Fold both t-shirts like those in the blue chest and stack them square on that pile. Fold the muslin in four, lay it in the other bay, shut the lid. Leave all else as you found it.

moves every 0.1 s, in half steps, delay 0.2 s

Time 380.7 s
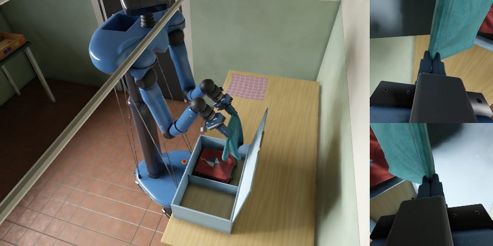C545 R538780498564574477569432474006e458801533 L551779535564574477431568526006e490791603

R501514466502502508500 L499514467502500508500
R504528470503502512500 L504526470503500512500
R509540472504500513500 L511540474504500513500
R514546475504500513500 L514546475504500513500
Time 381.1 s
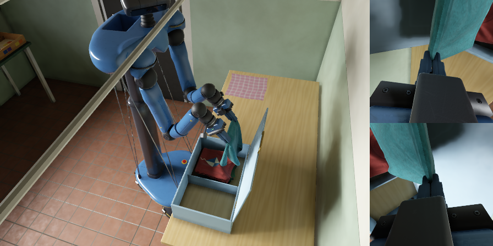C545 R537782490560577478572436473006e459800529 L550782526560577478428564527006e491787597

R517550478506500513500 L515550479504502513500
R516548483505500511500 L516548483503502512500
R510528491502500508500 L510528491502500506500
R501508498 L501508498501500502500
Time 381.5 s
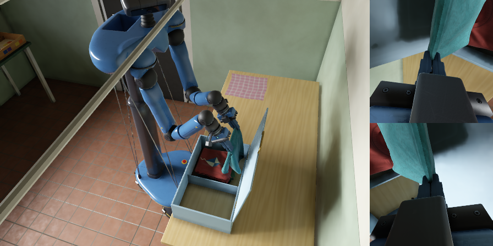C545 R540793484552584481578445471006e461799527 L553793521551584481422555529006e494785595

hold
L499498502
hold
hold
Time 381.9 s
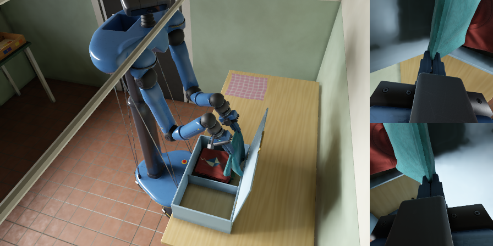C545 R541795484550585482580447471006e462799527 L554795520550585481421553529006e495784594

hold
hold
hold
hold
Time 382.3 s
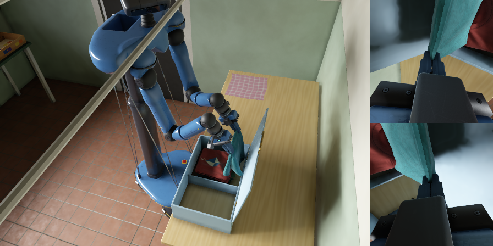C545 R541795484550585482580447471006e462799527 L554795520550585481421553529006e495784595

hold
hold
hold
hold
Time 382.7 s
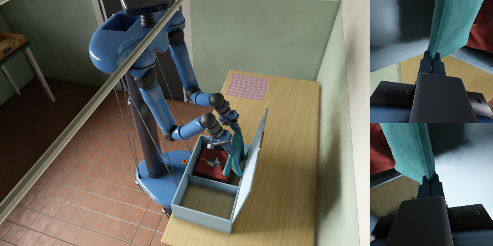C545 R541795484550585482580447471006e462799527 L554795520550585481421553529006e495784595

hold
hold
hold
R508514500501502504500 L508514500502500506500
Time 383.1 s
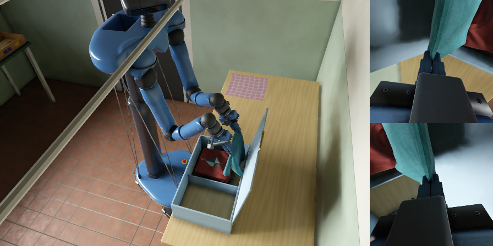C545 R541795484550585482580447471006e462799527 L554795520550585481421553529006e495784595

R515530500503502510500 L516530499503500510500
R509534502503500512500 L511534501503502512500
R497534503505500511500 L499534502505502511500
R478532509505502511500 L479532508505500509500
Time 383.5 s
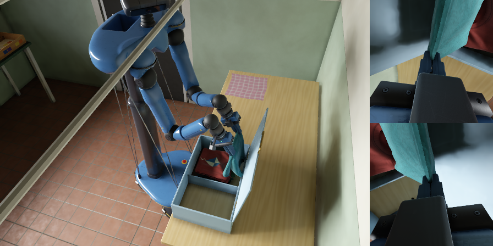C545 R542800484546587483582451469006e463798527 L556800520546587483418549530006e497784594

R462530513503502510500 L464530513503500512500
R459530516503500510500 L457532517503500512500
R459534516503500512500 L459532516503500512500
R461536516506500513500 L461534516504502513500
